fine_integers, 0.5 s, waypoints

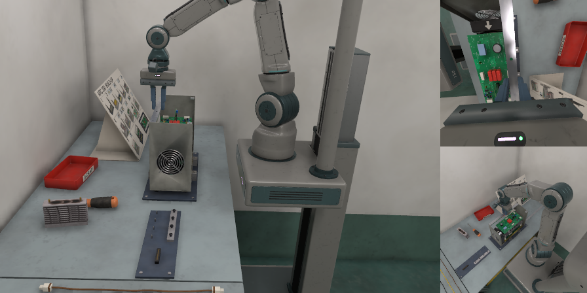R 451 -40 253, 0 1 -100, 100 0 0, 18. Base. Camera 320 1250 639, -6 -92 -38, -100 4 6
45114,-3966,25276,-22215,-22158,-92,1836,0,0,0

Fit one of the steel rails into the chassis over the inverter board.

45170,-4049,25093,-22200,-22182,-91,3636,11,-1,0
